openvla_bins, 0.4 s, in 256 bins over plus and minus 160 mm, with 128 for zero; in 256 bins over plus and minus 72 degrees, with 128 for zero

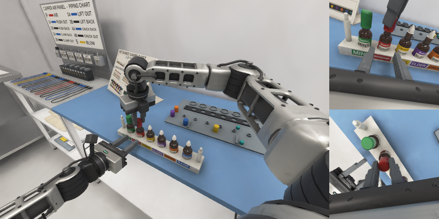R -100 43 513, -11 75 66, 79 -33 51, 22. L -131 119 503, 50 -32 81, 86 28 -42, 41. Base. Camera 422, 0 -84 -55

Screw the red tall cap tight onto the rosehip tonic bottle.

128 128 128 128 128 128 79 131 125 134 128 128 128 94 128 128 128
